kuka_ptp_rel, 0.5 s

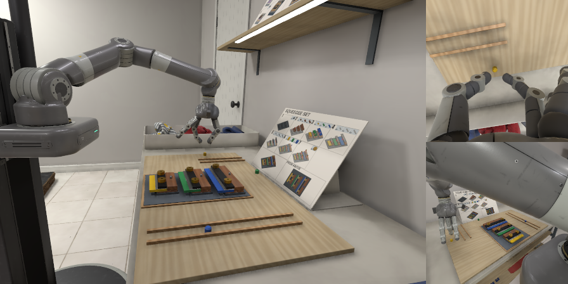R joints -69 64 -69 87 35 90 152, 591 296 98, -5 1 -100, -99 12 5, 23, tips 0 -24 176, 30 124 157, 0 22 178, -30 124 157. Torso joints 733. Base. Camera 449 -776 341, 16 96 -23, 99 -16 4

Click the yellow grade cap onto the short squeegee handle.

PTP_REL {A1 1.20, A2 2.01, A3 1.52, A4 -2.60, A5 0.99, A6 -0.57, A7 -0.11}
GRIP(23.5)
